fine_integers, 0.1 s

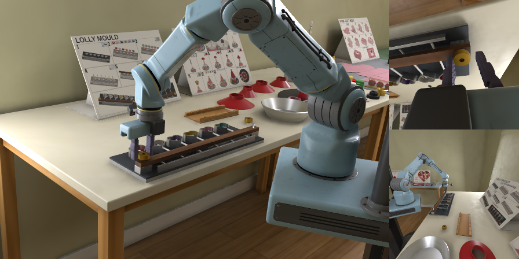R 506 135 847, 1 0 -100, 48 88 1, 37. Base. Camera 145 1149 1303, 22 -91 -34, -96 -26 7
50621,13521,84664,7750,30403,76,3719,0,0,0

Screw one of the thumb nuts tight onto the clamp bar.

50705,13445,84665,6884,30612,78,3719,8,7,2
